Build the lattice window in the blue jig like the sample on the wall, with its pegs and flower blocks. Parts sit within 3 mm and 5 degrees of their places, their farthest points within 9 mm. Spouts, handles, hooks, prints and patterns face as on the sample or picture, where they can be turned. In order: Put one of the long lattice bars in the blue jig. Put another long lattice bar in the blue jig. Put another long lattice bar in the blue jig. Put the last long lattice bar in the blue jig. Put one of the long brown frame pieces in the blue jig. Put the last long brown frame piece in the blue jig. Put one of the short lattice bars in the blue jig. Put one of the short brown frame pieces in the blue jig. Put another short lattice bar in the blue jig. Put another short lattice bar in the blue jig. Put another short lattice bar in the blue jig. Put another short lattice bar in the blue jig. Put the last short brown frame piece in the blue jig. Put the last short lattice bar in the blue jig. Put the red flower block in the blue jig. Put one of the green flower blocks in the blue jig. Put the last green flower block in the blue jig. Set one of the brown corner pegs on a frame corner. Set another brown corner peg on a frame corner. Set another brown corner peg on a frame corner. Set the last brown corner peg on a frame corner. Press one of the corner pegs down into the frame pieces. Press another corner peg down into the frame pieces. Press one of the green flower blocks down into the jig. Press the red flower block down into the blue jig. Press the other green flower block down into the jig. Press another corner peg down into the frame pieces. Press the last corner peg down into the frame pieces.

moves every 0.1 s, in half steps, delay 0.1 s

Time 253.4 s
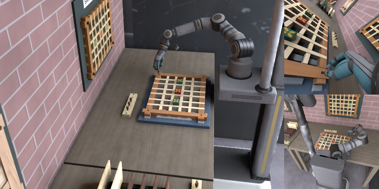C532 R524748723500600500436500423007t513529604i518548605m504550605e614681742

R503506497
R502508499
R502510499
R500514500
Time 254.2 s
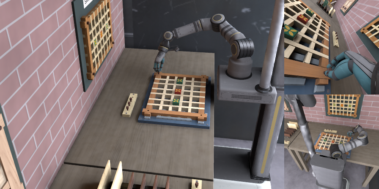C532 R524750723500600500436500423007t513529604i518548605m504550605e614682743

R500504500
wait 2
Rt500503499i500499500m500498500
Rt500499500i500499500m500499500
Ri500501500m500501500
Rt500498500i500502500m500502500
Rt500498500i500503500m500503500
Rt500497500i500504500m500503500
Rt500496500i500505500m500504500
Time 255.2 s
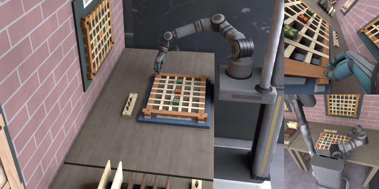C532 R525751723500600500436500423011t512527605i518550605m504553605e614682743

Ri500505500m500502500
hold
hold
hold
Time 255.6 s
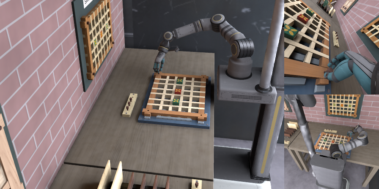C532 R524751723500600500436500423020t512523605i518556605m504556605e614682743

hold
R500500500
hold
R500494500
R500486500
R499472498
R495458495500502500500
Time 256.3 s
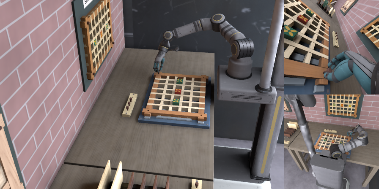C532 R524749723500600500436500423020t512523605i518556605m504556605e614681742

R486454480500508500500t500499500m500501500
R473464460500518500500
R458478436500528500500
R445490414500538500500e461458465
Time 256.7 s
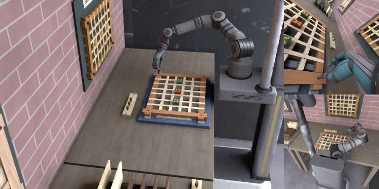C532 R522743719501600500432500427020t512523604i518556605m504556605e614677741

R437498399500544500500
R430500392500548500500
R428502387500550500500
R428500387500550502500
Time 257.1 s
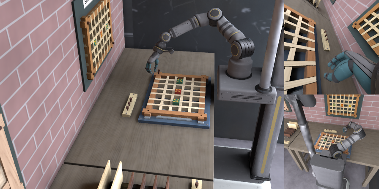C532 R511743702502600500415501447021t512523604i518556605m504556605e603668731

R428500387500550502500
R427498389500552502500
R427502389500552502500
R428508387500552502500
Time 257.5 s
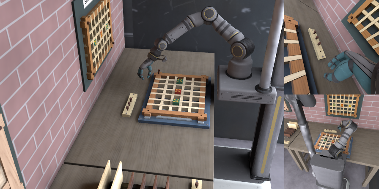C532 R501743686502600500405502469021t512523604i518556605m504556605e594661716

R426522386501550502500
R426538386501550502500
R430546392501548502500
R438544402501544502500
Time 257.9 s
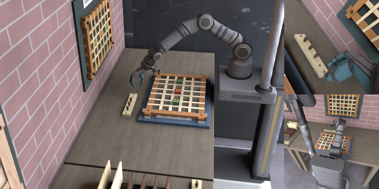C532 R489748666502600499400502499021t512523604i518556605m504556605e581664687

R452534422501534502500
R468522447501524502500
R483512471502514500500
hold
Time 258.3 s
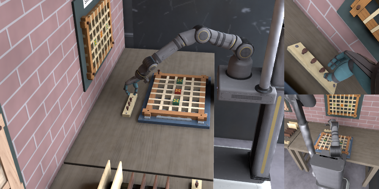C532 R483752656501600499401501514021t512523604i518556605m504556605e578671676

hold
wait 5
R500502502
hold
hold
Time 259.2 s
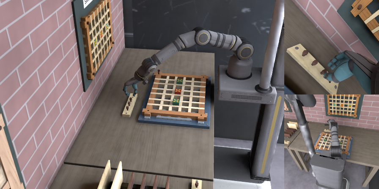C532 R482752655501600500401501516021t512523604i518556605m504556605e577674674

hold
R500512502500502502500
R500522502
R500532500
R500534500t500503500i500498500m500497500
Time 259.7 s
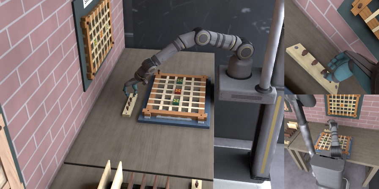C532 R482754655500600500401500517021t512523604i518556605m504556605e577674673

R500528500t500505500i500495500m500495500
R500520502m500495500
Rt500505500i500495500m500495500
Rt500501500i500499500m500499500
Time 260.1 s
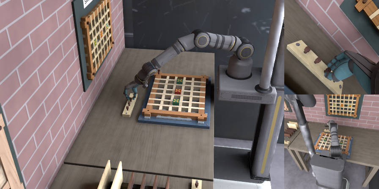C532 R482758655500600500401500517013t512526605i518552605m504553605e576677673

Rt501506498i499497499m500498499
R500502500t501507498i499496499m500498499
Rm500497499
Ri500496499
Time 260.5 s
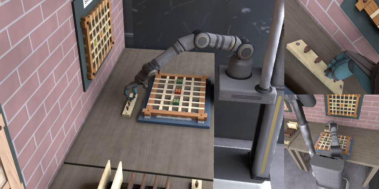C532 R482759655500600500401500517008t513529604i517550605m504551605e576677673

hold
hold
R501494502
R501482502
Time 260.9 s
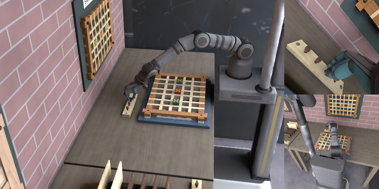C532 R482759655500600500401500517008t513529604i518549605m504550605e576677673

R500458500e507476512
R500438498
R506428493
R512432485
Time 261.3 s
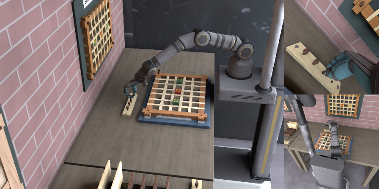C532 R482752655500600500401500517008t513529604i518549605m504550605e577673674

R527452466
R543472443
R561490421
R574498405t499505499
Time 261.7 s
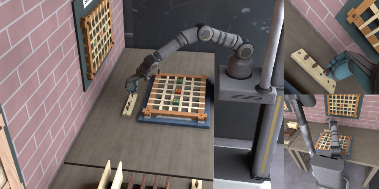C532 R486745649500600500401500517008t513529604i518549605m504550605e581665671

R580506396
R580512394502500500500
R574518403
R564518417
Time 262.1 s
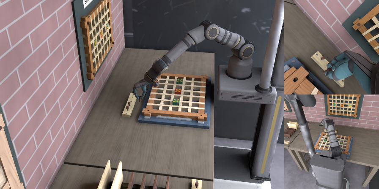C532 R497745635500600500401500517008t512529604i518549605m503550605e586661663

R546514440
R530508462
R515504481
hold
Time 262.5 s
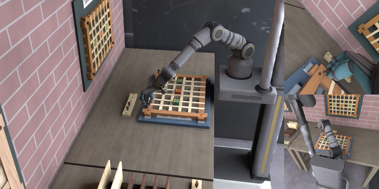C532 R506748624499600501401499517008t512529604i518549605m503550605e591660656

hold
hold
hold
R500504500
R500506500500500498500
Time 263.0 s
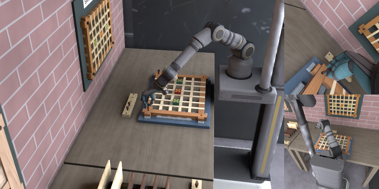C532 R507748623500600501401499517008t512529604i518549605m503550605e591660656

R500508500
R500508500
R500510500
R500512500
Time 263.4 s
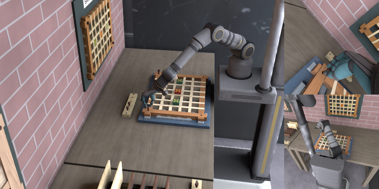C532 R507749623500600501401500517008t512529604i518549605m503550605e590661656

R500512500
hold
R500506502
R500504502t501505498
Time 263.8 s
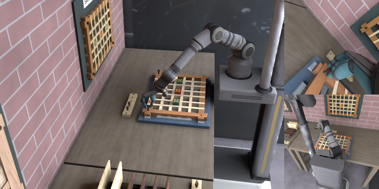C532 R507750623500600501401500517008t512529604i518549605m503550605e590662655

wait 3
Rt501504499i500498499m500498499
Rt500501500i500499500m500499500
Rt500499500i500501500m500501500
Rt500499500i500502500m500502500
Rt500498500i500502500m500502500
